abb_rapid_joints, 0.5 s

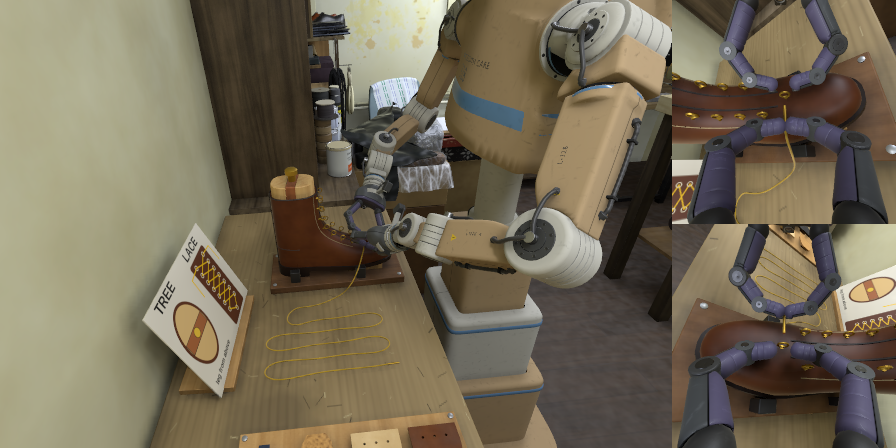R joints 13 24 -49 91 -29 -11 72, 342 -2 100, 32 80 -51, 84 1 54, 12, tips 0 -15 130, 0 14 130. L joints 27 35 -76 98 -10 -15 86, 343 32 100, 37 -74 -56, -84 -1 -55, 0, tips 0 9 130, 0 -6 131. Torso joints 667. Base. Camera 447 828 642, -4 -86 -51, -100 8 -5
T_ROB_R: MoveAbsJ [12.9,24.5,-49.3,91.2,-29.0,-11.5,71.9], vmax, fine, tool0;
T_ROB_R: g_MoveTo 12.4;
T_ROB_R: Set_thumb [0.0,-14.9,129.9];
T_ROB_R: Set_index [0.0,14.1,130.4];
T_ROB_L: MoveAbsJ [26.6,35.4,-75.6,98.5,-9.9,-15.2,86.2], vmax, fine, tool0;
T_ROB_L: g_MoveTo 0.0;
T_ROB_L: Set_thumb [0.0,8.6,130.4];
T_ROB_L: Set_index [0.0,-5.6,131.0];
Set_torso [666.8];
Set_base [0.0,0.0,0.0];

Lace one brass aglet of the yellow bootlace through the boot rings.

T_ROB_R: MoveAbsJ [13.1,24.4,-49.2,90.9,-29.2,-11.3,71.9], vmax, fine, tool0;
T_ROB_R: g_MoveTo 12.6;
T_ROB_R: Set_thumb [0.0,-14.2,129.1];
T_ROB_R: Set_index [0.0,14.0,130.7];
T_ROB_L: MoveAbsJ [26.7,34.7,-75.6,97.9,-10.0,-15.4,86.2], vmax, fine, tool0;
T_ROB_L: Set_thumb [0.0,4.6,128.2];
T_ROB_L: Set_index [0.0,0.4,127.0];
Set_base [0.0,-0.1,0.0];
